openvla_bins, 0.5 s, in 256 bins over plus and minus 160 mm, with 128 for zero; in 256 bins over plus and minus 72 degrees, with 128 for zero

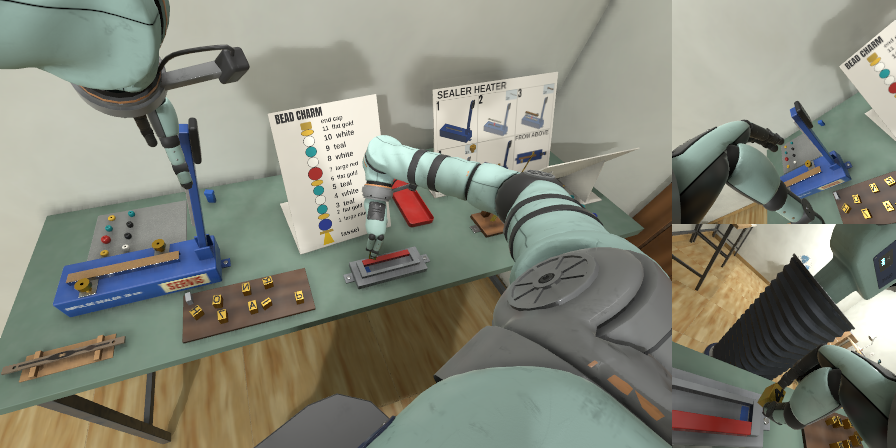R 83 58 701, -6 74 67, -18 65 -74, 9, tips 13 24 104, 13 53 105, 6 38 53. L -194 -79 371, -3 65 76, 59 62 -51, 81, tips 13 10 103, 18 -89 104, 3 -90 105. Base. Camera 661, 3 -65 -76

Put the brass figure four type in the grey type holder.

191 121 149 124 102 97 0 128 128 128 128 128 128 128 128 128 128 128 128 128 128 128 255 128 128 128 128 128 128 128 128 128 128 128 128
